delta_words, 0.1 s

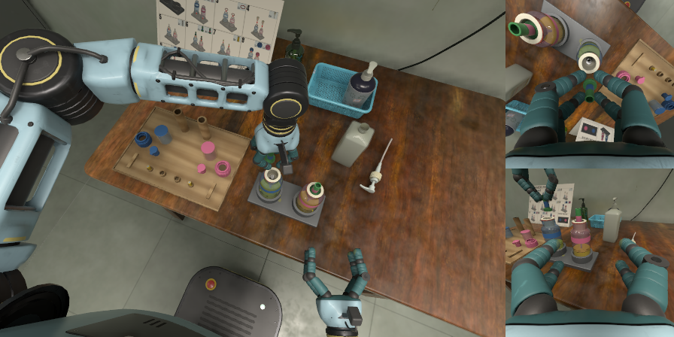R 179 579 52, 3 7 100, 100 1 -3, 81, tips 18 -49 131, 19 49 131, -19 49 131, -19 -49 131. L 49 508 258, 0 100 1, -99 0 -15, 9, tips 19 13 131, 19 -13 131, -19 -13 131, -19 13 131. Base. Camera 711, 1 91 41, 100 -1 0

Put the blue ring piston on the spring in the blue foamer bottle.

R right 0t500500500i500500500m500500500r500500500 L right 1 down 2 near 7 tipaway 2 open 1t500500500i500500500m500508498r500491497 B500500500
